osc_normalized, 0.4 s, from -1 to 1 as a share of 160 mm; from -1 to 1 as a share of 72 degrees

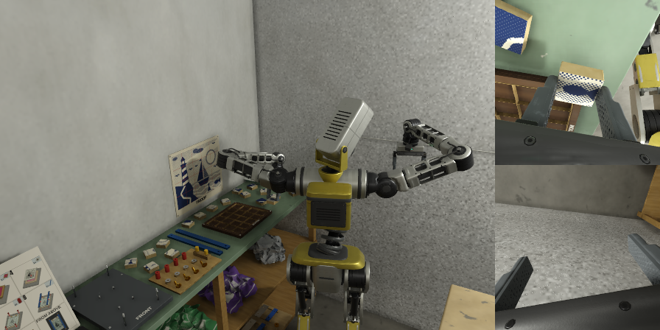R 313 -344 235, 0 0 -100, 0 100 0, 110. L 274 300 65, -28 11 -95, -39 -92 1, 45. Base. Camera -1494 -64 920, 90 25 -35, 25 -97 -6

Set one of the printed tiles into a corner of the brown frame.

[0.000, 0.000, 0.000, 0.000, 0.000, 0.000, -1.00, -0.210, 0.175, 0.001, 0.003, -0.002, 0.622, 0.36, 0.000, 0.000, 0.000]
